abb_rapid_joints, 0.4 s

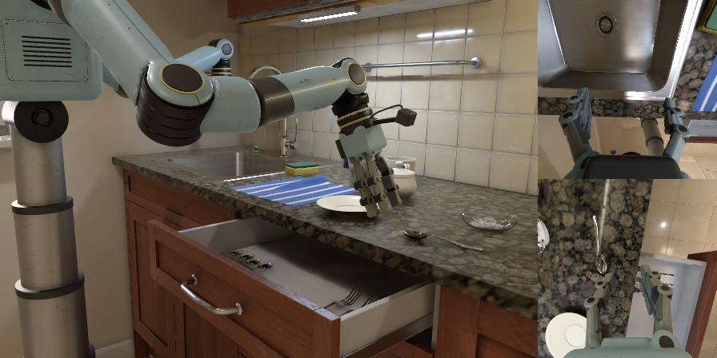R joints 7 49 94 28 -90 -99, 433 -588 215, 16 -36 -92, -98 -20 -9, 44. L joints 53 0 62 0 -114 0, 614 241 306, 0 0 -100, 0 -100 0, 104. Torso joints 582. Camera -213 -1089 418, 60 78 -19, 79 -61 0
T_ROB_R: MoveAbsJ [7.2,48.6,93.7,27.7,-90.4,-99.5], vmax, fine, tool0;
T_ROB_R: g_MoveTo 44.0;
T_ROB_L: MoveAbsJ [52.9,0.0,61.9,-0.1,-114.3,0.0], vmax, fine, tool0;
T_ROB_L: g_MoveTo 104.0;
Set_torso [582.0];

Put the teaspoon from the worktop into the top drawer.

T_ROB_R: MoveAbsJ [28.6,37.8,64.5,12.7,-84.6,-119.3], vmax, fine, tool0;
T_ROB_L: MoveAbsJ [52.9,0.0,61.8,0.0,-114.4,0.0], vmax, fine, tool0;
